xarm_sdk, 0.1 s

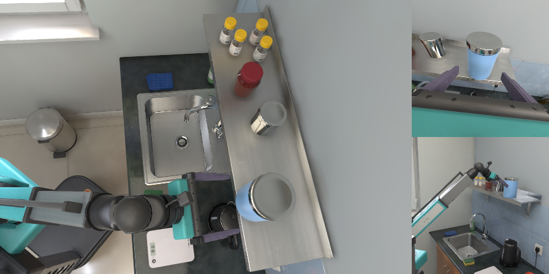R 483 -638 1624, 60 -61 -52, -71 -71 0, 128. Camera 337 -548 2359, 33 8 -94, 59 -80 13
arm.set_servo_cartesian([483.3, -637.9, 1623.6, 179.9, -58.7, -44.9])
arm.set_gripper_position(850)

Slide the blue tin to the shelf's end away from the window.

arm.set_servo_cartesian([488.8, -643.5, 1621.5, 179.6, -58.8, -44.8])
